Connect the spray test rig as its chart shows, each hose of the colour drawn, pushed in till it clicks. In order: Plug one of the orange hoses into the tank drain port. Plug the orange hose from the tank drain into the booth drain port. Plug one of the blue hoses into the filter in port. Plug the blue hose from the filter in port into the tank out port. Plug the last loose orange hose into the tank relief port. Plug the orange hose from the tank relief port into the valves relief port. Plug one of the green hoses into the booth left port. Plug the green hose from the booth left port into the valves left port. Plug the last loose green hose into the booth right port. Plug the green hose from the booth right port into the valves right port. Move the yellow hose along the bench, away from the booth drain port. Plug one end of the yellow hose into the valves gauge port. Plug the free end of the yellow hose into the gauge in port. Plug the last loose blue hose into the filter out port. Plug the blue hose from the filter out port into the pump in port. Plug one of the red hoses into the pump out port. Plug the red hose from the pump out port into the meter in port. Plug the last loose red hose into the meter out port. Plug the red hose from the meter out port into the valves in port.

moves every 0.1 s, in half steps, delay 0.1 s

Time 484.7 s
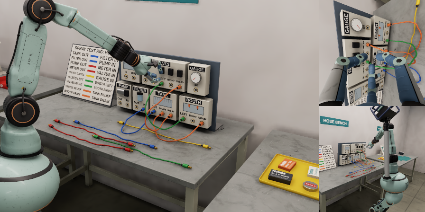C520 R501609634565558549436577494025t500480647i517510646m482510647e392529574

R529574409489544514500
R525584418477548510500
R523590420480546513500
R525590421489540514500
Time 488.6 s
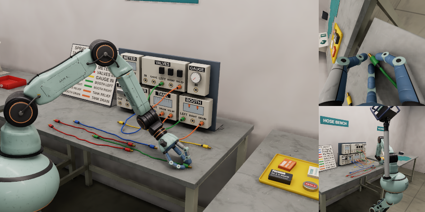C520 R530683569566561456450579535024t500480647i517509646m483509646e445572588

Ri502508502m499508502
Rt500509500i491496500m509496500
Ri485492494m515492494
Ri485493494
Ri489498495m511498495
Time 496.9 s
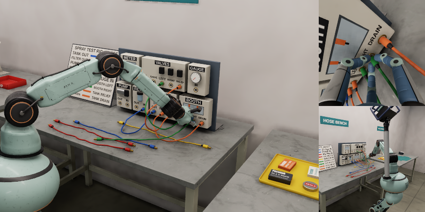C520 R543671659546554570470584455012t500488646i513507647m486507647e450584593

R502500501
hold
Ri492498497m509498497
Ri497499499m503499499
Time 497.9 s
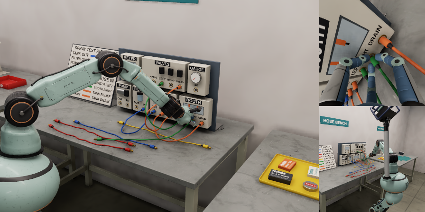C520 R543671659546554570470584455017t500486646i515509647m484508648e450584593

R491504488496500502500i499500500
R489504484496500502500
R491504483496500502500m501500500
R494502488
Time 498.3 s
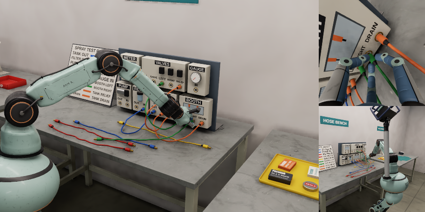C520 R541672656546557569469582453017t500485646i515509647m484508647e449582592

R498502496t500499500m501500499
Rm501500499
hold
Rt500504501i495497500m505498500
hold
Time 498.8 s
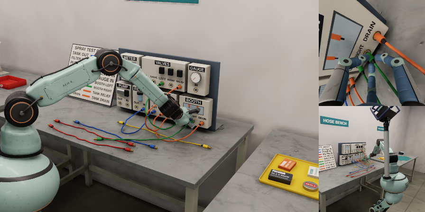C520 R541672655545557568469582452017t500485646i514508647m485508647e449582592

Rt500505500i495497499
Rt500500499i495497499m501500499
Rt500504498i495497497m505497497
Rt500507497i492495496m509495495
Ri493496496
R499496504
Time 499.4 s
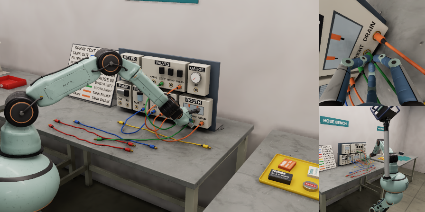C520 R541672655545557568469582452008t500488647i510506647m488507647e449582592

R502494507i493496496
R509494512m508495496
R514496515
R513498520t500503498i492494496m507493496
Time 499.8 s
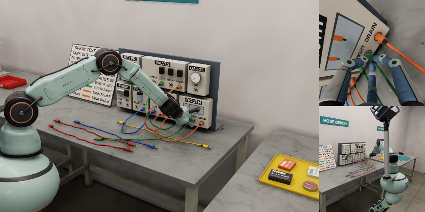C520 R542671656545557568468582452008t500490646i510507647m489508647e449582592

R512498524i492493495
R510496520
R508494516t500503499i493494496m508493496
R508498516i493493496
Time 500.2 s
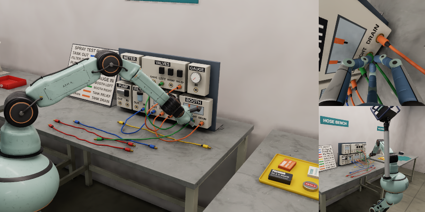C520 R543671657545558568468582452008t500492645i510509647m488510647e449583593

R506502512
R500504503
R495502494
R495502494t500503498i492495496m507494496
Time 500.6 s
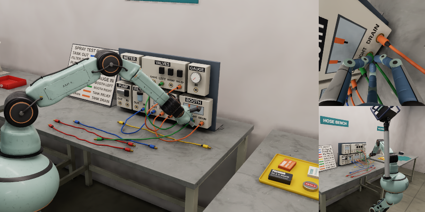C520 R542671657545557568468582452008t500491646i510507647m489508647e449582592

Rm507496497
hold
Rt500506497
Rt500504498i493497497m506498497
Rt500501499i498499499m502499499
Rt500499500i501501500m499501500
Rt500497500i503502500m497502500
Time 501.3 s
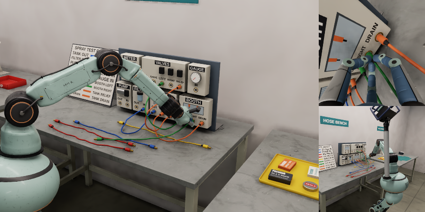C520 R542671656545557568469582452008t500489646i511506647m488506647e449582592

R498498496t500495500i504503500m496503500
R494488491t500490500i507504500m493504500
R489474484500502503500t500492501i505503500m495503500
R478462466503514510500
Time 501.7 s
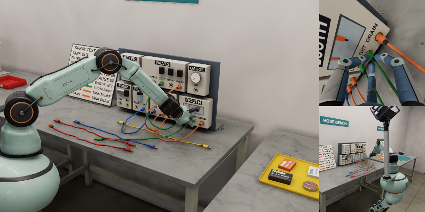C520 R540669654546557568468582453022t500481646i516509647m483510647e448579591

R466452449507530518500
R458440446509544524500
R458426450514554528500
R463412467519556525500
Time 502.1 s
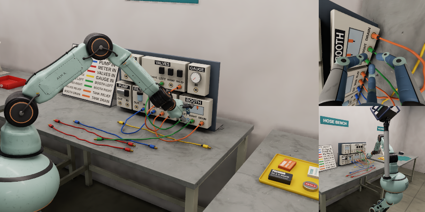C520 R533656643555560558443578473025t500479647i518510647m482510647e437560588

R469398484524554521500
R472394494527552521500
R472392497528550519500
R475390496532548517500
